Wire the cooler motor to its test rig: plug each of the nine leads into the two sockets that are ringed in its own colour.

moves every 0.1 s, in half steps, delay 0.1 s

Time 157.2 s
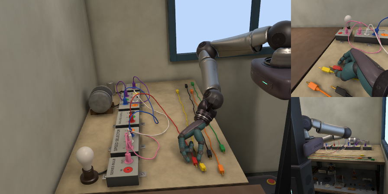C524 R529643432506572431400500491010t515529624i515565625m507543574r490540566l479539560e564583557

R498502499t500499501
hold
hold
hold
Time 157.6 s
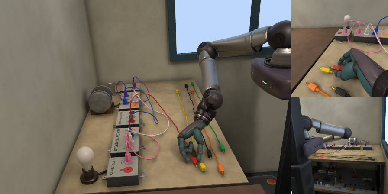C524 R529643433506572431400501492011t515528625i515565625m507543574r490540566l479539560e565584557

Rt500502500
Rt500506500i500496500
hold
Rt500507499i500496500
Rt500502499i500496500
Ri500496500
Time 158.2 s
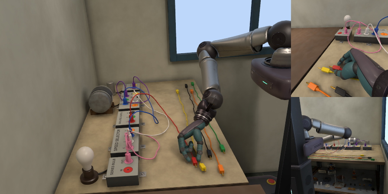C524 R529643433506572431400501492008t515529625i515562625m507543574r490540566l479539560e565584557

Ri501496500
Ri501495500
Ri501496500
Ri500495500
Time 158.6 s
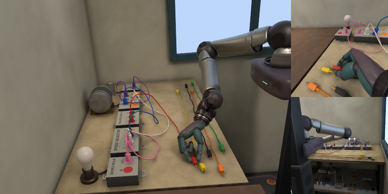C524 R529643433506572431400501492006t515529625i516557625m507543574r490540566l479539560e565584557

Rt500508498i500494498l500500499
Rt502520494i503483493m500500497r500500497l500500498
Rt503531488i505474486l500500497
R501498498t503533487i505473485m500500497r500500497l501500497
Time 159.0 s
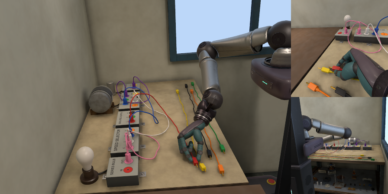C524 R529643433506572431400501492004t515529625i517554625m507543573r490540565l479539559e565584557

R500492497502500501500m500500497r500500497
R497480497506496505500m500500497r500500497l501501497e487480494
R494462495513492509500m500500497r500500497
R489446491522488514500t505532487i505473486m500500497r500500497l500500498
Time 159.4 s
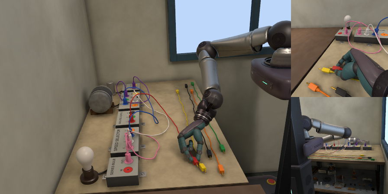C524 R528642432506572431400500491002t514531624i517553625m507543569r490540562l479539556e564583556

R483436486531484519500m500500497r500501497l500500498
R475434481537482521500e432362441
R467434477540480524500m500500497r500501498l500501498
R459436475540480524500
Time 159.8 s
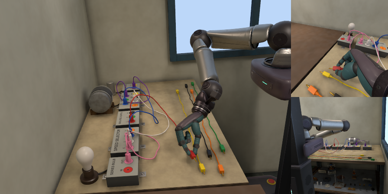C524 R526634431504582443402493483002t512531624i516553625m507544566r490541558l479540553e555566551

R455440472541480525500
R451446471541480525500m500501499r499501499l500501499
R448452468541480525500e479384405
R445456468541480523500
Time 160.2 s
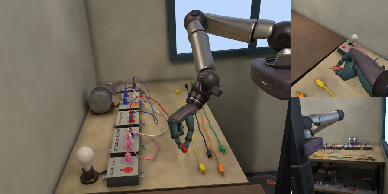C524 R518625427497593464406485469002t512531624i516553625m507544564r490541557l479540552e548542536

R442460469541480523500m500501499r500501499l500501500
R441466470540480524500
R438468470540478524500
R438474470541478525500e502452412
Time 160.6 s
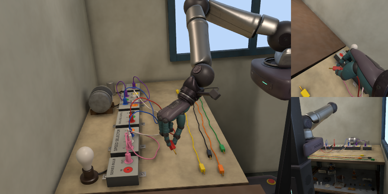C524 R509619423487598485413482455003t512531624i516553625m507545563r490542556l478542551e546526520

R436478471541480525500
R437484472541480525500
R434488472540480524500
R434494475540480524500
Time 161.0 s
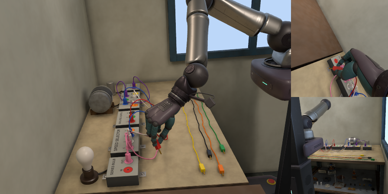C524 R497615418474596505422482441003t512531624i516553625m507545562r490542556l478542551e547519506

R433500476540480524500e493510425
R436510479541480525500e491520428
R439518479541478525500e488530431
R449526482540478524500
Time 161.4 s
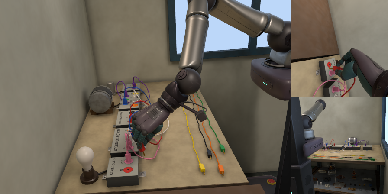C524 R486615415460589523431487429003t512531624i516553625m507545562r490542556l478542551e547520493

R461534487538480523500
R474534493534482522500
R487530497528486516500
R496518499519490511500
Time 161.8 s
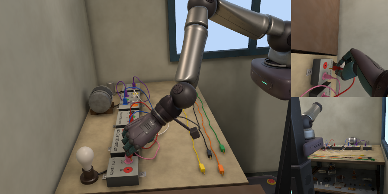C524 R478620412446576536441496419003t512531624i516553625m507545562r490542556l478542551e545525483

R500510500
R502504501505498504500
hold
hold
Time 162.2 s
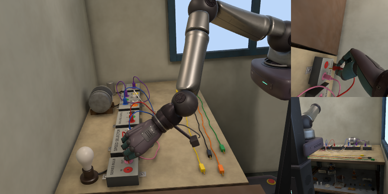C524 R477622412440570539445500416003t512531624i516553625m507545562r490542556l478542551e545527480

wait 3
R502498504
R502496504
hold
hold
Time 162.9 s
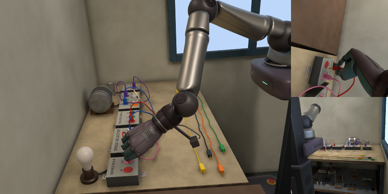C524 R477622412440569539445500417003t512531624i516553625m507545562r490542556l478542551e545527480

hold
R502500501490500505500
R502502501480500511500
R503506500473500513500
R503508500473500513500
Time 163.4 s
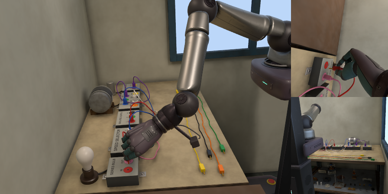C524 R477622412438570537445495417003t512531624i516553625m507545562r490542556l478542551e545527481

R504510498481500510500
R502510501489500506500e490526515
R503510500
R503510503
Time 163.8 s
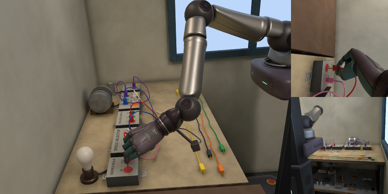C524 R477624411434570528446482418003t512531624i516553625m507545562r490542556l478542551e543531484

R503508503
R502510504
hold
hold
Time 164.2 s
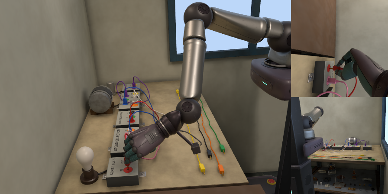C524 R477626411434570528446481418003t512531624i516553625m507545562r490542556l478542551e542533485

R502500501
hold
hold
R502504501
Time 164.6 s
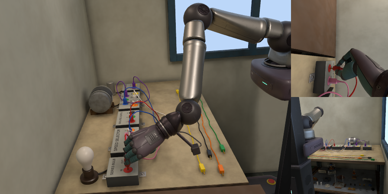C524 R477627411434570528446481418003t512531624i516553625m507545562r490542556l478542551e542534485

R503512503
R505518504
R505520507
R505524510
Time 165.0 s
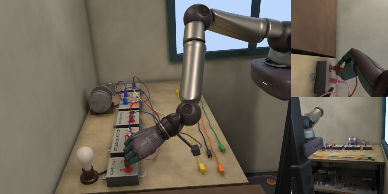C524 R477628411434570528446481418003t511532624i516554625m507545562r490542556l478542551e542535484

R505522510
R505522512
R504524514
R504524511t508529488i506471484r500501500
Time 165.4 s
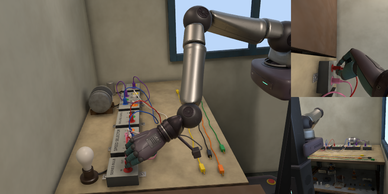C524 R477629412433569527446480418002t511533624i516555626m507545562r490542556l478542551e541536484

R503524508
R505522510t510527490
Rt509528489
R502510504
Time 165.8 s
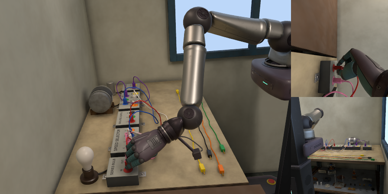C524 R477631412433569527446480418001t508535623i516556626m507545562r490543556l478542551e541537484

R497500500
R496496499
hold
hold
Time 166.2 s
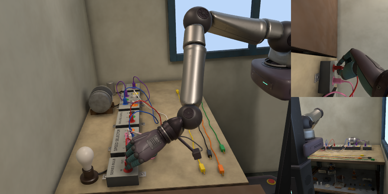C524 R477630411434570527446481418000t507535623i516556626m507545562r490543556l478542551e541536484

hold
Rt508521492i504477490
R500498503500500497500t502507498i501492497
R499494504493498486500t500499500i500501500e499494520
R496488507488496474500t500497500i500503500
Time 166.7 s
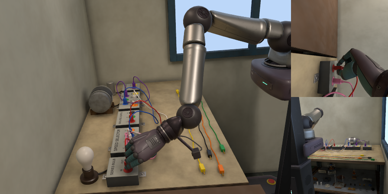C524 R477630411435570527446481418002t507534623i516556626m507545562r490543556l478542551e541536484

R494476510483494464500t501495500i500505500
R490466512480492459500t504494500i499507499m500499505r500498503l501498502
R490460512479492458500t506497501i499507499m500499504r500499503l500499502
R491460511480492459500t506500501i499503500m500499507r500498507l501498505e519446514
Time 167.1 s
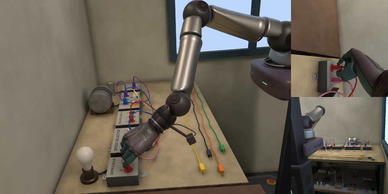C524 R476628413449584519445485418010t509529623i516562625m507545565r490542558l478541552e542531490

R492468506485494471500m500500503r500500504l500499503e516460503
Rm500498505r500499503e510478498
Rt501501500m500499504r500500502l500500502
R502496501498500499500
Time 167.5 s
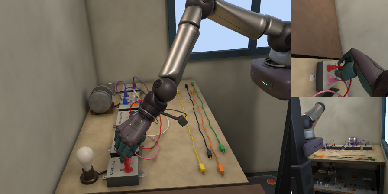C524 R475624413462592511446488417009t514529624i515564626m507543570r490541562l478540556e545524491

R503498503m499500502r500500502
Rm499501502r500500502l500500502
Rt500504500i500494500r500499502
R502500501m500501501
Rt501504500i501494500
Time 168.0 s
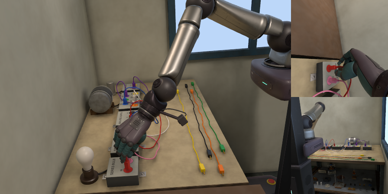C524 R475624413463592511445488417006t515531624i515562626m506543574r490540566l478539559e545524491

Rt500504500i500496499
Rt500504500i500498500
Rt501503499i501495498
Rt501511496i502486495m500500498r500500498l501500499
